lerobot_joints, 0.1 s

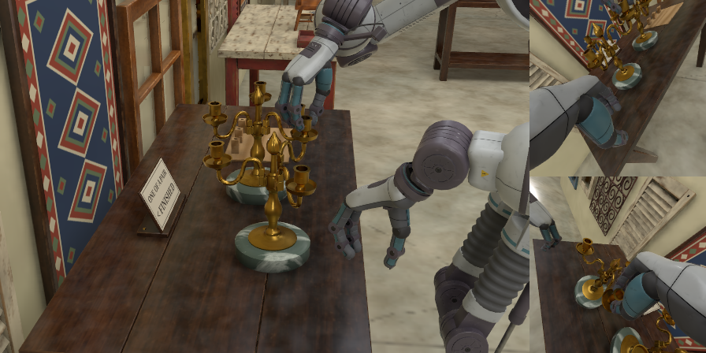R joints 61 25 -67 131 35 -88 42, 458 121 269, 2 -1 -100, 71 70 1, 17, tips 20 37 153, 29 77 155, 6 72 154. L joints -42 48 32 136 62 -53 -15, 312 408 136, -1 0 -100, -88 47 1, 50, tips 21 -23 153, 30 -93 154, 6 -93 154. Torso joints 547. Camera 371 1400 741, 12 -90 -43, -99 -14 1
{"right_j1.pos": 61.2, "right_j2.pos": 24.8, "right_j3.pos": -67.1, "right_j4.pos": 131.1, "right_j5.pos": 35.0, "right_j6.pos": -88.4, "right_j7.pos": 41.5, "right_grip.pos": 14, "right_thumb_x.pos": 20.0, "right_thumb_y.pos": 37.5, "right_thumb_z.pos": 152.7, "right_index_x.pos": 29.1, "right_index_y.pos": 77.4, "right_index_z.pos": 154.5, "right_middle_x.pos": 5.6, "right_middle_y.pos": 72.5, "right_middle_z.pos": 154.4, "left_j1.pos": -41.9, "left_j2.pos": 47.5, "left_j3.pos": 32.0, "left_j4.pos": 135.9, "left_j5.pos": 62.1, "left_j6.pos": -53.2, "left_j7.pos": -14.7, "left_grip.pos": 42, "left_thumb_x.pos": 21.1, "left_thumb_y.pos": -23.0, "left_thumb_z.pos": 153.3, "left_index_x.pos": 30.0, "left_index_y.pos": -93.0, "left_index_z.pos": 154.3, "left_middle_x.pos": 5.8, "left_middle_y.pos": -93.3, "left_middle_z.pos": 154.3, "t1.pos": 547.5}

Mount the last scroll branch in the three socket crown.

{"right_j1.pos": 61.0, "right_j2.pos": 25.2, "right_j3.pos": -67.3, "right_j4.pos": 131.4, "right_j5.pos": 34.6, "right_j6.pos": -87.9, "right_j7.pos": 41.1, "right_grip.pos": 2, "right_thumb_x.pos": 23.5, "right_thumb_y.pos": 62.5, "right_thumb_z.pos": 144.6, "right_index_x.pos": 28.8, "right_index_y.pos": 57.0, "right_index_z.pos": 147.0, "right_middle_x.pos": 6.2, "right_middle_y.pos": 67.9, "right_middle_z.pos": 152.5, "left_j1.pos": -41.9, "left_j2.pos": 47.5, "left_j3.pos": 32.0, "left_j4.pos": 136.0, "left_j5.pos": 62.1, "left_j6.pos": -53.2, "left_j7.pos": -14.7, "left_grip.pos": 42, "left_thumb_x.pos": 21.2, "left_thumb_y.pos": -23.5, "left_thumb_z.pos": 153.3, "left_index_x.pos": 30.0, "left_index_y.pos": -92.4, "left_index_z.pos": 154.5, "left_middle_x.pos": 5.8, "left_middle_y.pos": -93.7, "left_middle_z.pos": 154.9, "t1.pos": 547.5}
